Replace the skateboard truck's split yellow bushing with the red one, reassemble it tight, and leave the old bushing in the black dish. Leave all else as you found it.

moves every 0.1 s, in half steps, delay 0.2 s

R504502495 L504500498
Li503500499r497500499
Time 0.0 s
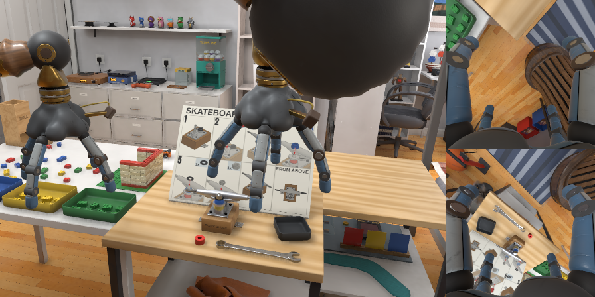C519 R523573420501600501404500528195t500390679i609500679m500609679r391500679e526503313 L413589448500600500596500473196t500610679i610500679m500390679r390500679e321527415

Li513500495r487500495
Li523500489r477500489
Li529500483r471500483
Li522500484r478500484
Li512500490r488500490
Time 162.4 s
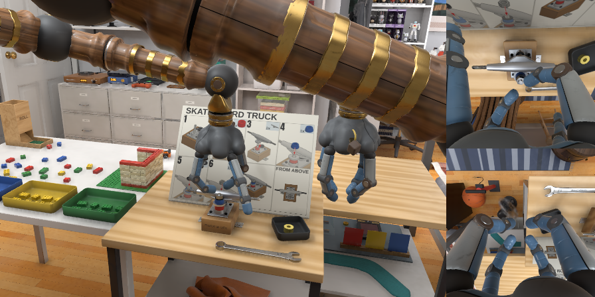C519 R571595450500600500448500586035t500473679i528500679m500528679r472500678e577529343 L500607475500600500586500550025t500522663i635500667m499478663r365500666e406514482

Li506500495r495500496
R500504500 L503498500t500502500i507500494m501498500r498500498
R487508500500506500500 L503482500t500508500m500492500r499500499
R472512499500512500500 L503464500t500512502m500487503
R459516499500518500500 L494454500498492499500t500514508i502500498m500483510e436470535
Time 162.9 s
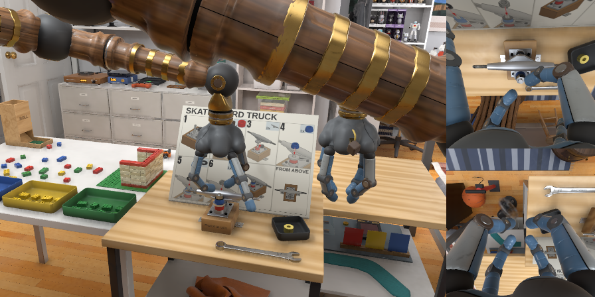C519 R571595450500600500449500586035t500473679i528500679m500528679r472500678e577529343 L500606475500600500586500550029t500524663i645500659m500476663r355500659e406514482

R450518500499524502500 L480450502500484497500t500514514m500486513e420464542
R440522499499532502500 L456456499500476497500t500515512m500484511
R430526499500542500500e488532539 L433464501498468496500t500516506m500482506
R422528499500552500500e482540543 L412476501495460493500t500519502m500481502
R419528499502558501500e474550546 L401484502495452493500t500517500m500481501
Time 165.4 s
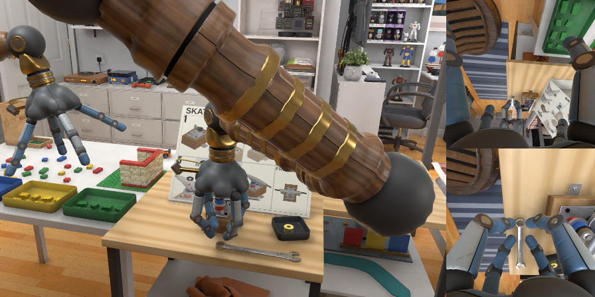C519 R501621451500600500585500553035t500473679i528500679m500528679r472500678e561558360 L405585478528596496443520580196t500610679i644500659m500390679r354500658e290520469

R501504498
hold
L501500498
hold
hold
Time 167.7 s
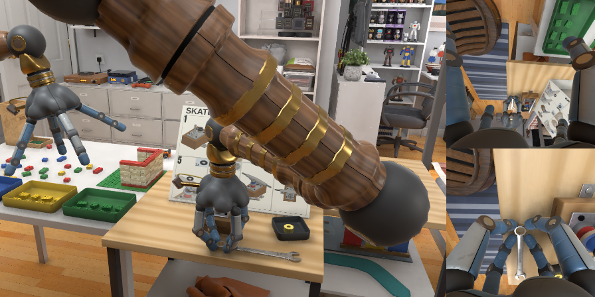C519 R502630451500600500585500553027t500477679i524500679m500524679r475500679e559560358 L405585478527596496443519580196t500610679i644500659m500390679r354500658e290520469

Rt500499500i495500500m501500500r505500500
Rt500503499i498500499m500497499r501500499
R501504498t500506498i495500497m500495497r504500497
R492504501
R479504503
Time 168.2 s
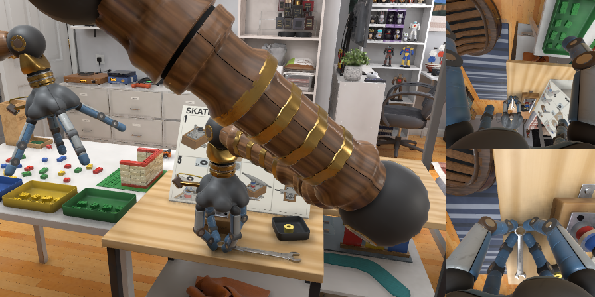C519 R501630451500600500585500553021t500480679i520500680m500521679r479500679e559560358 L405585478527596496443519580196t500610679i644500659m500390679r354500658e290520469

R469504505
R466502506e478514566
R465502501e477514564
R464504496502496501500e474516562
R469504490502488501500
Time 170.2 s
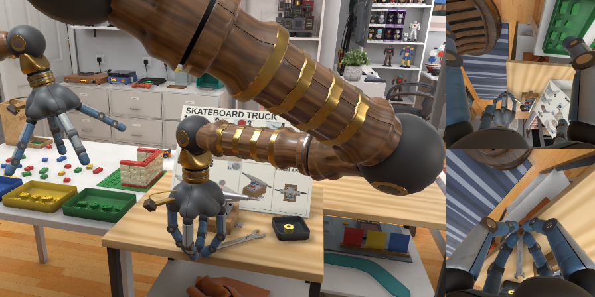C519 R487630442500600500521500598019t500481678i519501679m500521679r479500678e567547368 L405585478527596496443519580196t500610679i644500659m500390679r354500658e290520469

R516504466499486502500
R517504465499494502500i498500499r503500499
R516504469m499496498
R514504475
R509504487500500500500m498496498
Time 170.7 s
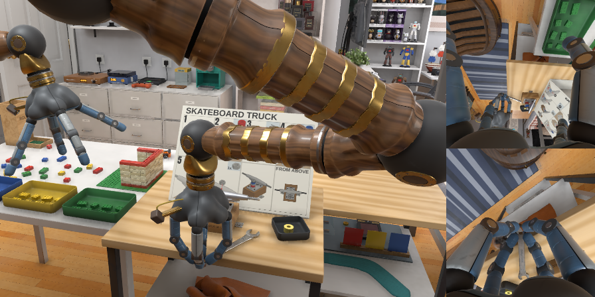C519 R490630434500600500507500600017t500483678i517500678m501519678r480500678e571541363 L405585478527596496443519580196t500610679i644500659m500390679r354500658e290520469

hold
R504504498m498496498
hold
hold
Rm497496498
hold
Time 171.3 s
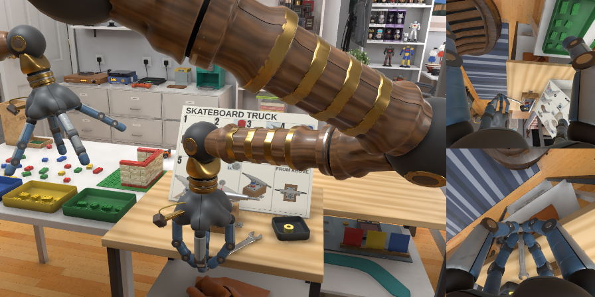C519 R491630431500600500507500600016t500483678i517500678m501519678r480500678e572540359 L405585478527596496443519580196t500610679i644500659m500390679r354500658e290520469

Ri499501499
R504504501r503500498
Ri498500499m499497499r502500499
R504504498
hold
Ri499500500m500498499r501500499
Rt500499500i501500500m500500499r500499500
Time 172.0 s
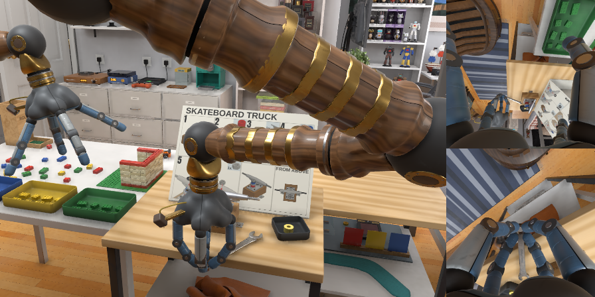C519 R492630431500600500507500600016t500483678i516500677m501519678r480500678e572540359 L405585478527596496443519580196t500610679i644500659m500390679r354500658e290520469

R501504498500498500500i502500500m500501500r499500500
Rt500498500i503500500m500502500r498500500
R503506500t500497500i503500500m500503500r497500500
R503512500t500497500i504500500m500504500r496500500
R501514498500502500500t500494501i506500501m499505501r495500501
R501514498i507500502
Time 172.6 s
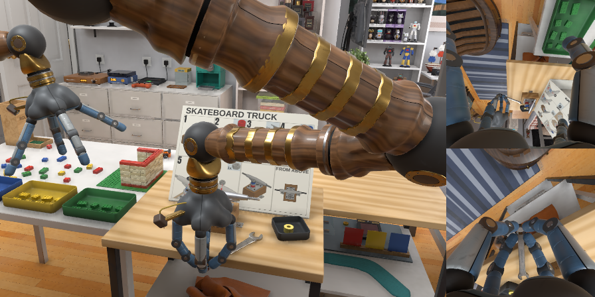C519 R492630431500600500506500600020t500481678i518500677m501521678r479500678e572540359 L405585478527596496443519580196t500610679i644500659m500390679r354500658e290520469

R503512500t500496501m499503501r497500501
Rr499500500
Rm500501500
hold
hold
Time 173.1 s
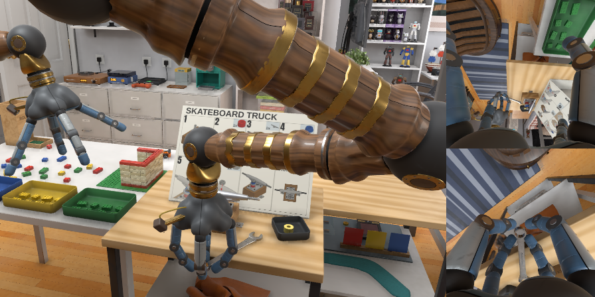C519 R492633431500600500507500600032t500474679i526500679m500526679r474500678e572541359 L405585478527596496443519580196t500610679i644500659m500390679r354500658e290520469

hold
R503502500500492500500t500503500i497500500m500497500r502500501e492504556
R504502498500486500500t500505500i495500500m500495500r504500501
Rt500505500i495500500m500495500r505500500
Rt500505500i495500500m500494500r506500500
Rt500505500i495500500m500500499r501501499
Rt500500499i494500500
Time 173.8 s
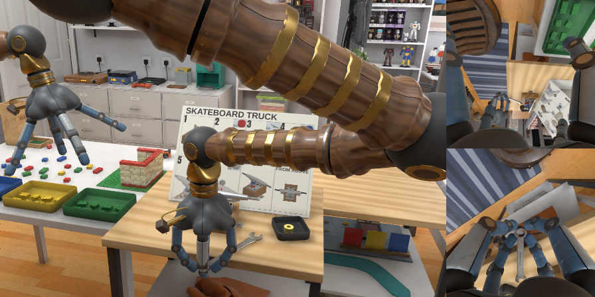C519 R492633431500600500501500600024t500479679i522500679m500523680r476499680e573539361 L405585478527596496443519580196t500610679i644500659m500390679r354500658e290520469

Rt500503498i496500498m499493497r506501497
R503504500t500505497i493500495m499487495r512500495
Rm499489496r511500496
Rr510501496
Rt500505498
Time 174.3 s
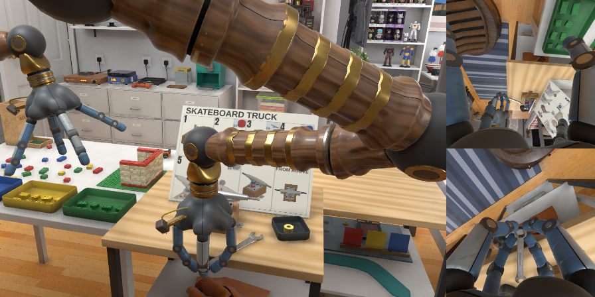C519 R492633431500600500501500600020t500481678i518499679m501521679r478499679e573539361 L405585478527596496443519580196t500610679i644500659m500390679r354500658e290520469

Rr509502496
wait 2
Rt500510494i487501493m499482491r518502491
Rt500518489i476501485m499471483r529502483
Rt500523485i469501479m498465476r535502476
Rt500522486r534503477
Ri471501480
Rr534503477
Ri493501499
R503504500500498503500i487501493
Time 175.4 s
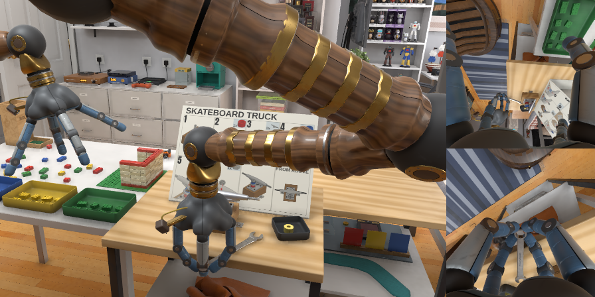C519 R492633431501600500501500600017t500483677i517499677m502520679r479499679e573539361 L405585478527596496443519580196t500610679i644500659m500390679r354500658e290520469

hold
R501502498500500500500i484501490r532501478
R501502498m494466477
Ri485502491
Ri485502492
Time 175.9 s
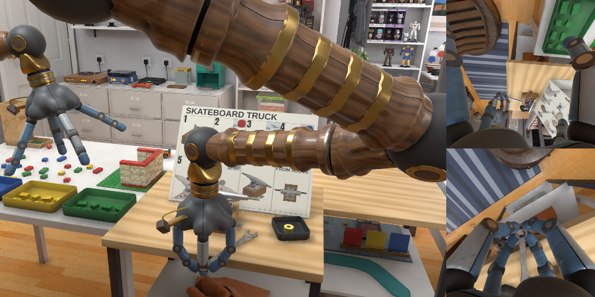C519 R492633431500600500501500600017t500483677i518498678m504520679r481500678e573539361 L405585478527596496443519580196t500610679i644500659m500390679r354500658e290520469

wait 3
R503494500
R503482500
R503470500
R503458497500498500500
R504444498500490500500
R503430500502480501500
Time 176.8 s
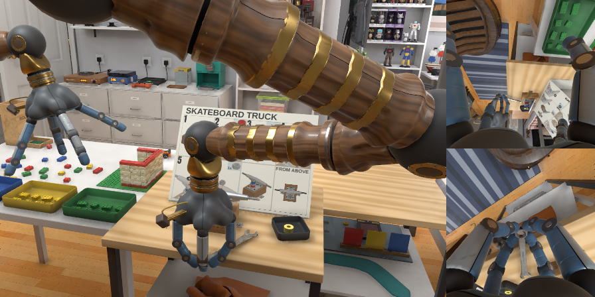C519 R492629431500600500500500600017t500484677i518499678m504521679r481500678e573537360 L405585478527596496443519580196t500610679i644500659m500390679r354500658e290520469

R506422500502472501500
R513418500502464501500e512440576
R529422503502460501500
R544430506502456501500
R559442508502454501500
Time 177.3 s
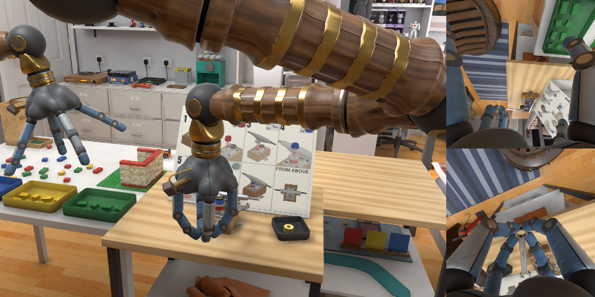C519 R493608431499600501479499598017t500484677i518499678m504521679r481500678e579524361 L405585478527596496443519580196t500610679i644500659m500390679r354500658e290520469

R569456509503456503500
R573468510504456501500
R574474508504454501500
R576480509504454501500
R577486511504456501500
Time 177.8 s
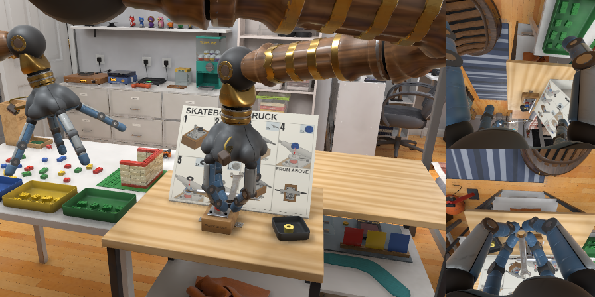C519 R508593434497600503441496581017t500484677i518499678m504521679r481500678e584503352 L405585478527596496443519580196t500610679i644500659m500390679r354500658e290520469

R580490511506456500500e501452524
R580494511506456500500e501454524
R582506512506456500500
R582520509506456500500
R561542505504460498500
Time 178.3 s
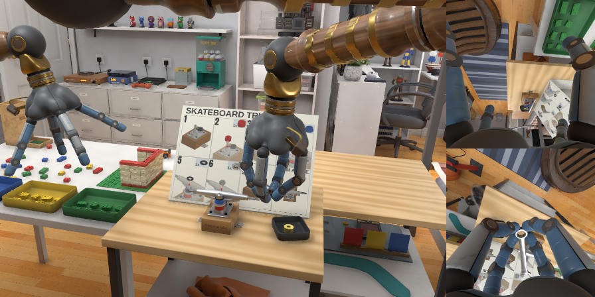C519 R529589437495600504413494548017t500484677i518499678m504521679r481500678e584492342 L405585478527596496443519580196t500610679i644500659m500390679r354500658e290520469

R539558504504466498500
R517562501503472500500
R506556500503478500500
R501546498504484498500 L503500497
R501538498503490500500
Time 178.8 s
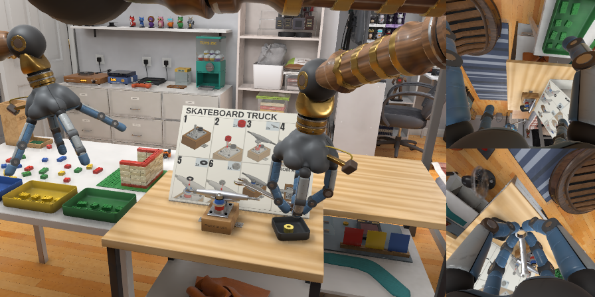C519 R543600439494600505401493515017t500484677i518499678m504521679r481500678e584496340 L405585478527596496443519580196t500610679i644500659m500390679r354500658e290520469

R501528498503494500500e502500544
R501520498500496500500
R501512498500498500500
hold
R503502500502500501500
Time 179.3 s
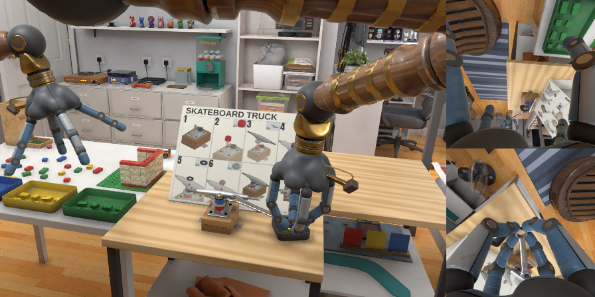C519 R542609439494600506400494505017t500484677i518499678m504521679r481501678e584500342 L405585478527596496443519580196t500610679i644500659m500390679r354500658e290520469

hold
hold
R497502503
R492502509
R492500512
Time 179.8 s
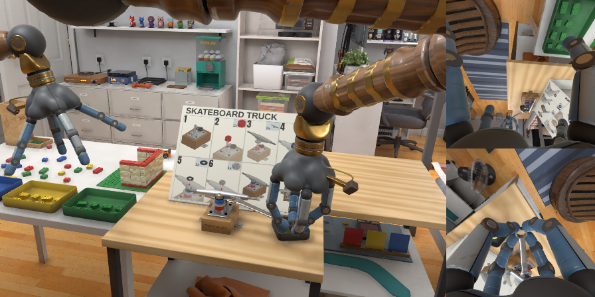C519 R542610439494600506400494505017t500484677i518499678m504521679r481500678e584501342 L405585478527596496443519580196t500610679i644500659m500390679r354500658e290520469

R492500512
R492502509500498503500
R492502506
R490502505
R489502504
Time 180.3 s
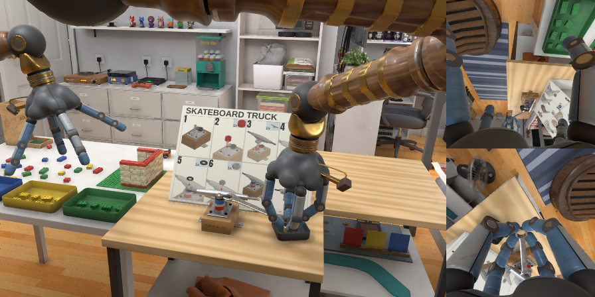C519 R540610442494600506400493504017t500484677i518499678m504521679r481500678e584502345 L405585478527596496443519580196t500610679i644500659m500390679r354500658e290520469

R488502505
R489502507
R489502507
R489502507
R490500505
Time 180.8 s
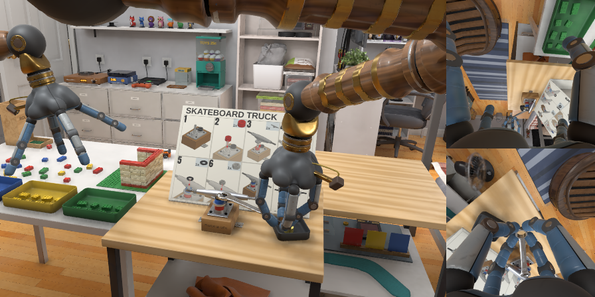C519 R536610443493600506400493504017t500484677i518499678m504521679r481500678e584503348 L405585478527596496443519580196t500610679i644500659m500390679r354500658e290520469

R495500503
hold
R500502500
hold
hold
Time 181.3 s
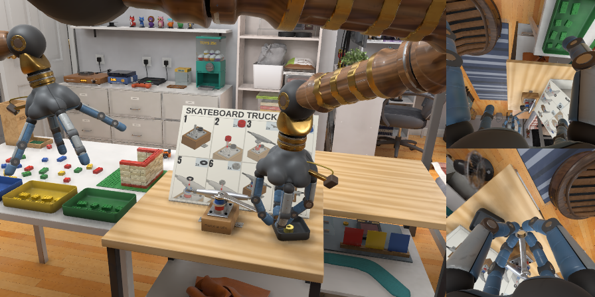C519 R534610445493600506400493504017t500484677i518499678m504521679r481500678e584503349 L405585478527596496443519580196t500610679i644500659m500390679r354500658e290520469

R491504489502510501500
R480506478502520501500
R472504471500524500500
R469502471500526500500
R466502471502528501500
R465502473500528503500
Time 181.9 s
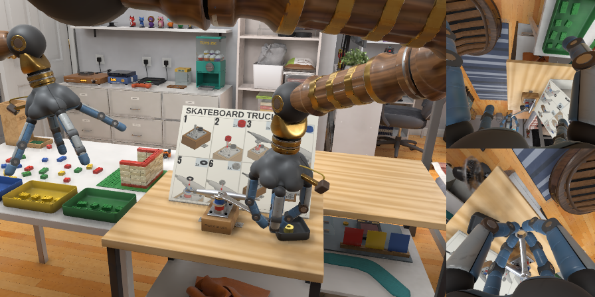C519 R530610441494600507402493516017t500484677i518499678m504521679r481500678e584505346 L405585478527596496443519580196t500610679i644500659m500390679r354500658e290520469

R462502473499528502500
R458502475499530502500
R454502477500532500500
R453502478502532501500
R450502481502532501500e488546563
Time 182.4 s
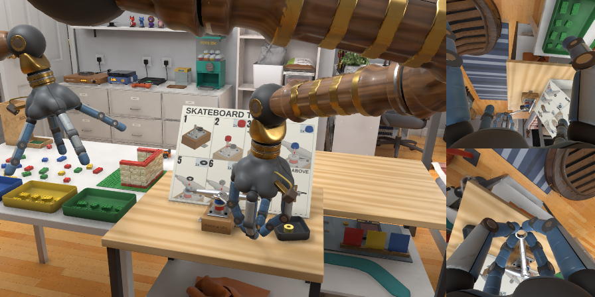C519 R520610434496600508410493543017t500484677i518499678m504521679r481500678e582512342 L405585478527596496443519580196t500610679i644500659m500390679r354500658e290520469

R448504484499534502500
R447504489499534502500
R447502492500532500500
R447502494500532500500
R446504499499534502500
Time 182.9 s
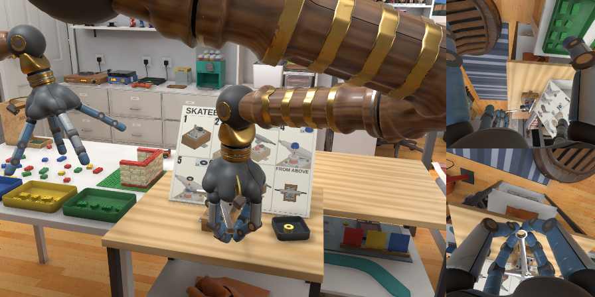C519 R505610430499600509428493569017t500484677i518499678m504521679r481500678e579523343 L405585478527596496443519580196t500610679i644500659m500390679r354500658e290520469

R446504502499532502500
R446502504500532500500
R448502508500532500500
R448504511500530500500
R451504514500528500500
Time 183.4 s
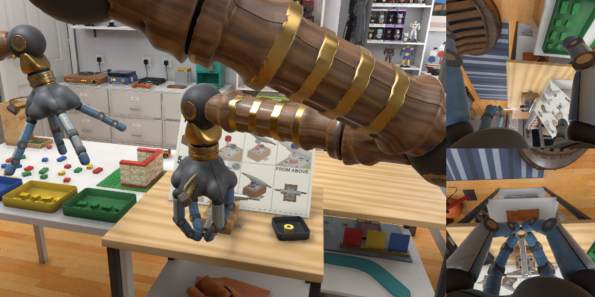C519 R491610430502600508454493588017t500484677i518499678m504521679r481501678e573538351 L405585478527596496443519580196t500610679i644500659m500390679r354500658e290520469

R455504516500528500500
R457504516502528501500e446550619
R460504519502526501500e457524631
R463504519500522500500e458512635
R468502520500520500500e458510627
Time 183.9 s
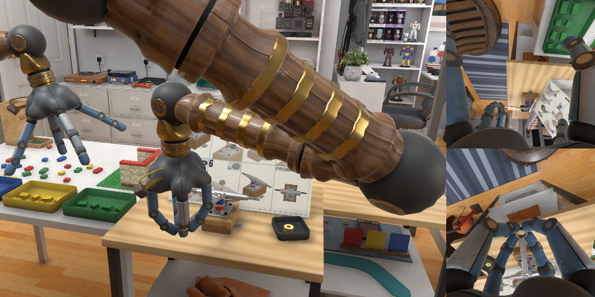C519 R479610435504600508481493598017t500484677i518499678m504521679r480501678e565551364 L405585478527596496443519580196t500610679i644500659m500390679r354500658e290520469

R480502512502512501500e459512601
Re465516575
hold
hold
R509504492499490502500
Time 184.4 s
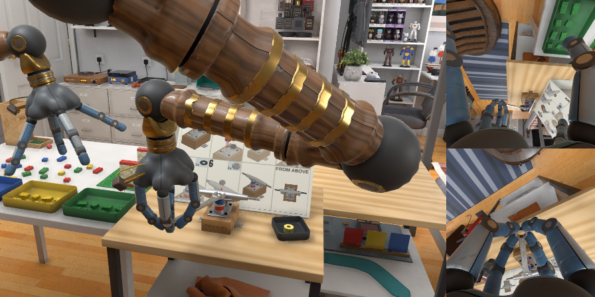C519 R473610438506600507496493600017t500484677i518499678m504521679r480501678e564550376 L405585478527596496443519580196t500610679i644500659m500390679r354500658e290520469

R519504484499482502500
R516504482500486500500
R506504484
R499504483
R497504476
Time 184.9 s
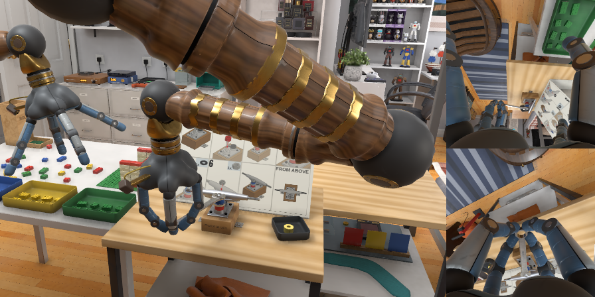C519 R475610436504600507488494599017t500484677i518499678m504521679r481501678e566547373 L405585478527596496443519580196t500610679i644500659m500390679r354500658e290520469

R495502472
R495500472
R500490482500506500500e471520565
R508482496500514500500e476506577
R522490514500522503500e483494575
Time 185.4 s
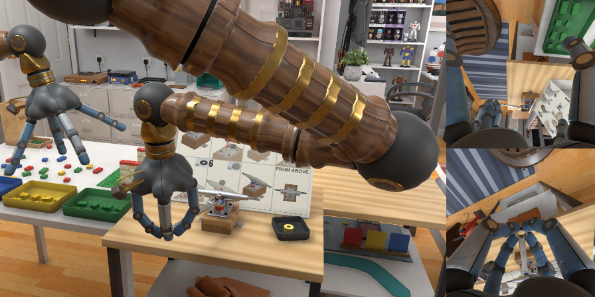C519 R472610429504600507487494599017t500484677i518499678m504521679r481501678e567547371 L405585478527596496443519580196t500610679i644500659m500390679r354500658e290520469

R536504525500530503500e482506555
R542516531499538504500e473530538 L504502498
R542522528499542504500
R540522527500542503500
R538520527500542503500
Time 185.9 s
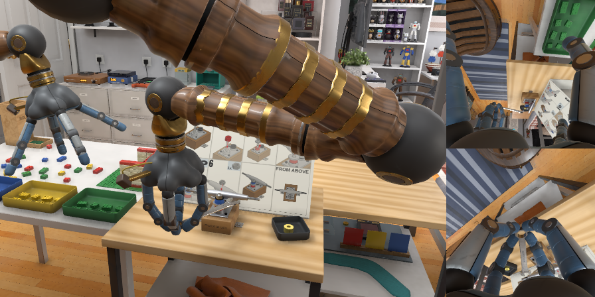C519 R478608433503600505512495599017t500484677i518499678m504521679r481501678e569545368 L405585478527596496443519580196t500610679i644500659m500390679r354500658e290520469

R536522525500544503500
R538522527500544503500
R539522525499542502500
R539522525499542502500
R541524529499544502500e470534545
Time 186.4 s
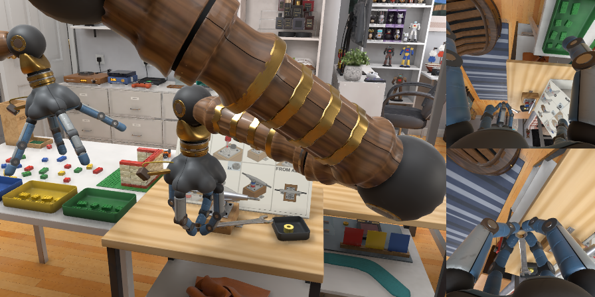C519 R488613441501600503552497586017t500484677i518499678m504521679r481501678e564553360 L405585478527596496443519580196t500610679i644500659m500390679r354500658e290520469

R541528529500542500500
R536536525498536499500
R528542519498530499500
R516544509500516500500
R507542501
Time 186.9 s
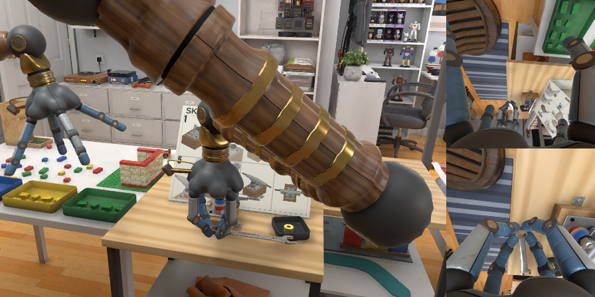C519 R498621449500600500581500559017t500484677i518499678m504521679r481501678e559561357 L405585478527596496443519580196t500610679i644500659m500390679r354500658e290520469

R501532498501500498500
R501520498
R501510498
hold
hold
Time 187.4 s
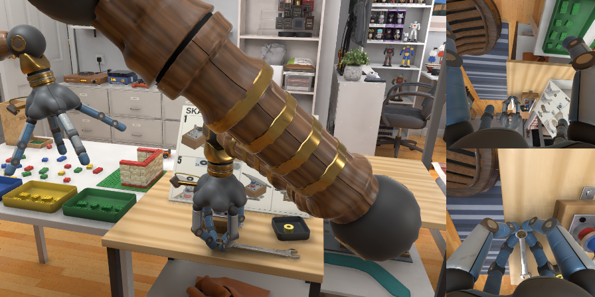C519 R500630450500600500585500553017t500484677i518499678m505521679r481501678e556564356 L405585478527596496443519580196t500610679i644500659m500390679r354500658e290520469

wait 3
R501502498
hold
hold
Rt500511494i492501496m497481490r517500490
Rt500499500i499500500m500499500r501500500
R501502498500498500500i501500500m500501500r499500500
Rt500499500i501500500m500501500r499500500
Rt500499499i502500499m500501499r499500499
Rt500498499i503500499m500502499r498500499
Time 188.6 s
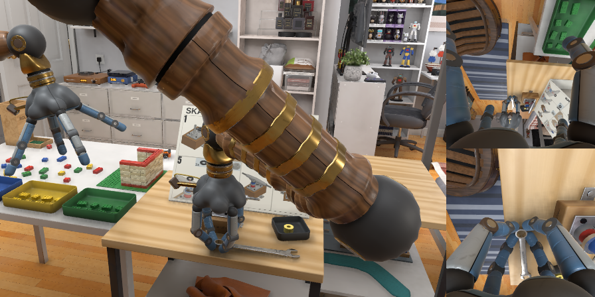C519 R500630450500600500585500553021t500482678i520499679m505523680r479500679e556564356 L405585478527596496443519580196t500610679i644500659m500390679r354500658e290520469

R504494498t500492500i507501500m497506499r494500499
R504484498500502500500t500492501m496505499
R501474498t500494502m496503500r496500501
R501466498e497496553
R504456498t500499501e509480560
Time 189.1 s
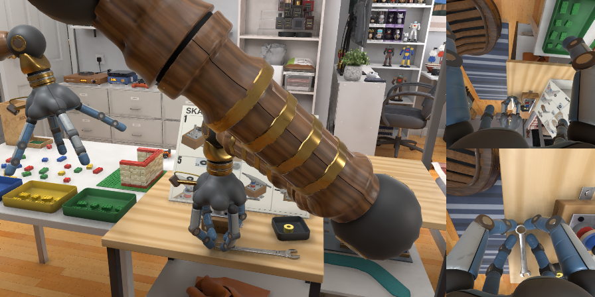C519 R500628450500600500585500553033t500475677i526499678m502528679r474500678e556564356 L405585478527596496443519580196t500610679i644500659m500390679r354500658e290520469

R505444494e527458567
R510436482e538446561
R516430469e542434552
R519434459e542432541
R522440453e541426535
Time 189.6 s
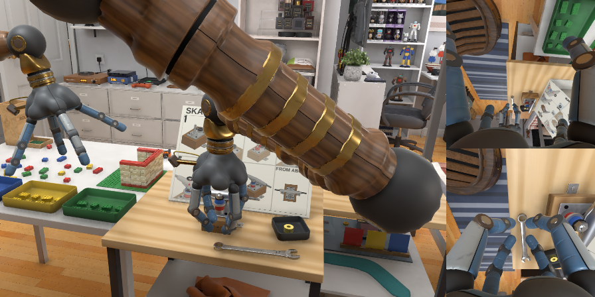C519 R500613448501600500585499553036t500473679i527500679m500528679r472500679e564554358 L405585478527596496443519580196t500610679i644500659m500390679r354500658e290520469

R523448451e531440529
R522456453e516464524
R521464457e511478525
R518468463e519462537
R516474469e525446548
